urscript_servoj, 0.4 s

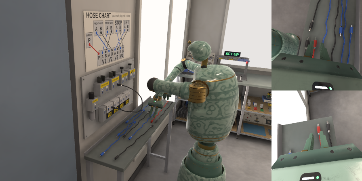R joints 110 49 -132 116 -153 112 -58, 430 -383 54, 5 -62 -78, -100 -7 -1, 21. L joints 98 -14 -117 75 -132 128 -48, 418 14 49, 1 63 -78, 100 -2 0, 21. Torso joints 282. Base. Camera -85 1476 773, 38 -86 -32, -91 -41 3
servoj([1.9130, 0.8516, -2.2986, 2.0277, -2.6760, 1.9616, -1.0127]) # right
rq_move(206) # right
servoj([1.7088, -0.2405, -2.0498, 1.3107, -2.3084, 2.2331, -0.8449]) # left
rq_move(206) # left
set_torso([0.282])
set_base([0.000, 0.000, 0.0000])

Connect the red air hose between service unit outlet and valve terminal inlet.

servoj([1.9040, 0.8715, -2.3137, 2.0128, -2.6821, 1.9549, -1.0067]) # right
servoj([1.6984, -0.2838, -2.0605, 1.2364, -2.2921, 2.2530, -0.8587]) # left
set_base([0.000, 0.000, 0.0003])
